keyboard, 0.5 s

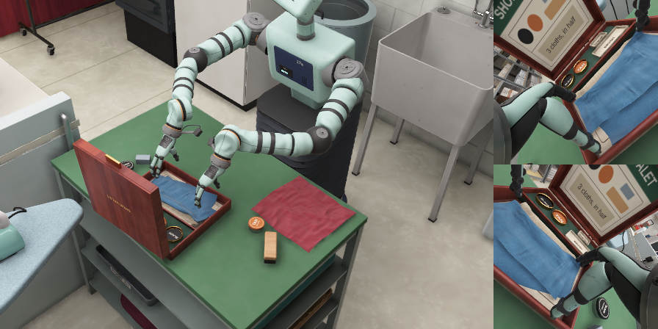R -223 1220 1329, 2 100 3, -62 4 -78, 81, tips 12 -11 103, 18 89 104, 3 90 105. L -79 1221 1203, 3 100 3, 63 -4 78, 81, tips 12 10 103, 18 -88 105, 3 -90 105. Base. Camera 2100, 3 67 74, 100 -4 0

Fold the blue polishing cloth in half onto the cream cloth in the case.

R> d20 f29 w20 i6 l5 L> d15 f29 w17 i5 l4
